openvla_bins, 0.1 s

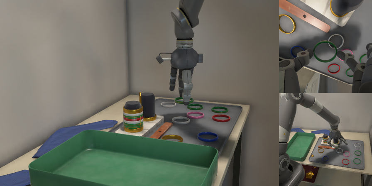R 164 9 1203, 2 97 25, -3 -25 97, 64, tips 0 -45 176, 30 111 168, 0 42 178, -30 111 167. Camera 433, -2 -97 -25

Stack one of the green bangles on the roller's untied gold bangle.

111 119 131 128 121 126 82 128 128 128 128 128 128 128 128 128 128 128 128
